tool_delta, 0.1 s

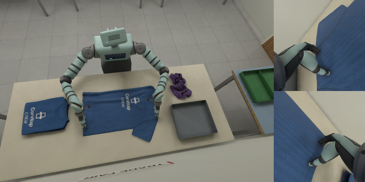R -360 1188 216, 0 100 0, 16 0 -99, 67, tips 12 -1 105, 18 79 106, 3 79 106. L 238 1189 310, 0 100 0, -16 0 99, 68, tips 13 1 104, 18 -80 105, 4 -80 105. Base. Camera 1202, 6 92 40, 100 -6 0

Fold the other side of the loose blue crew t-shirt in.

R500500503500500500489t501509501i500493501m500497500 L500500502500500500501t500500500i500500500m500500500 B500500500
